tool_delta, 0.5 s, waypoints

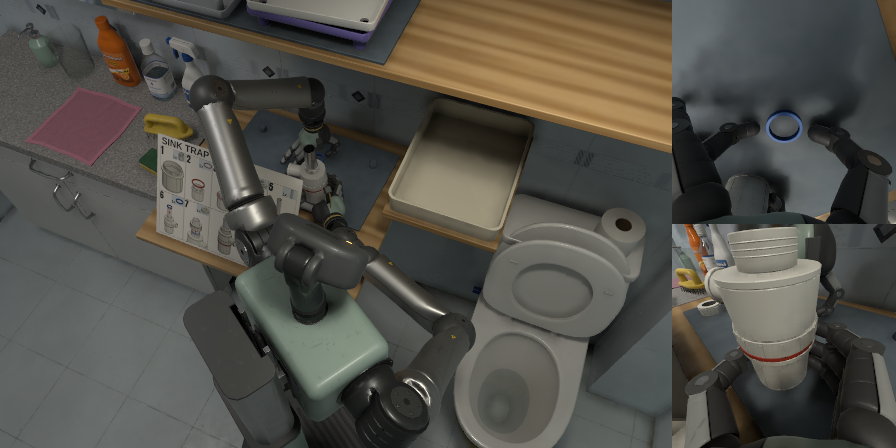R -110 1293 982, -32 22 92, 94 -2 33, 61, tips 0 -45 145, 23 37 146, 0 33 146, -23 33 146. L -115 1328 1118, 1 100 1, 94 -1 35, 50, tips 0 35 131, 23 -103 129, 0 -33 132, -23 -101 130. Base. Camera 1339, -4 83 55, 100 4 0

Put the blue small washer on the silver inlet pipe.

R500500500500500500485t500534493i500482496m500485498r500485497 L500500500500500500470t500488499i500500500m500511498r500499499 B500500500
